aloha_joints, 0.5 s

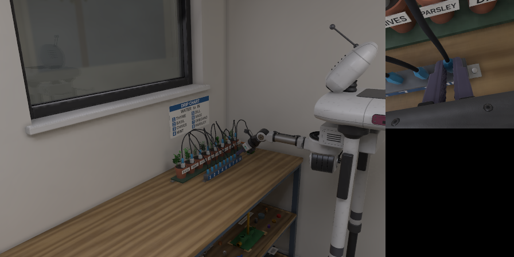R joints 81 78 -87 87 72 -45 8, 857 -341 916, 74 -1 -67, 0 -100 1, 11. Torso joints 647. Base. Camera -129 1343 1660, 60 -75 -28, -78 -62 -3
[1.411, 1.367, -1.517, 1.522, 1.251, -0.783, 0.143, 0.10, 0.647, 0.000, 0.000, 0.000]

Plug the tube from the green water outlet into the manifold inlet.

[1.396, 1.342, -1.539, 1.492, 1.243, -0.782, 0.129, 0.00, 0.645, 0.000, 0.000, 0.000]
